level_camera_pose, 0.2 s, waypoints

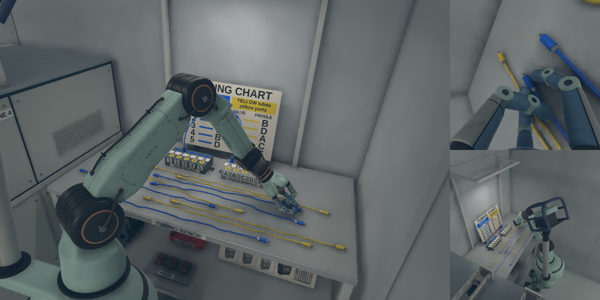R 285 684 824, 74 64 -22, -61 77 18, 29, tips 0 29 103, 17 10 147, -16 9 147. Base. Camera 712, 2 49 87, 100 -4 0
R571671456574564478439577518029t500500500i500500500m500500500 B500500500

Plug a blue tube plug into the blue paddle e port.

R570671454574564478439577518029m499501500
